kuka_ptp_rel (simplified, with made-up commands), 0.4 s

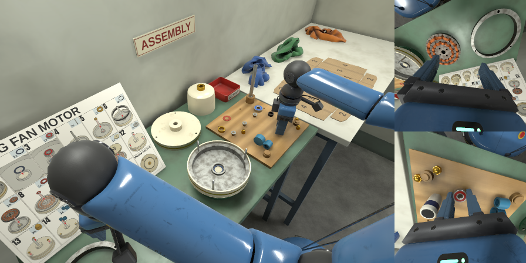R joints 7 -3 93 0 -90 -32, 414 -254 28, 0 0 -100, -43 90 0, 30. L joints 23 3 113 7 -111 -50, 439 340 176, 13 -8 -99, 50 87 0, 94. Torso joints 788. Base. Camera 198 372 618, 51 -49 -71, -72 -70 -3

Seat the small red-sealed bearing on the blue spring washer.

R: PTP_REL {A1 -4.69, A2 0.48, A3 5.02, A4 -0.01, A5 -5.50, A6 4.69}
R: GRIP(0.5)
L: PTP_REL {A1 0.05, A2 0.03, A3 -0.08, A4 0.02, A5 0.02, A6 -0.05}
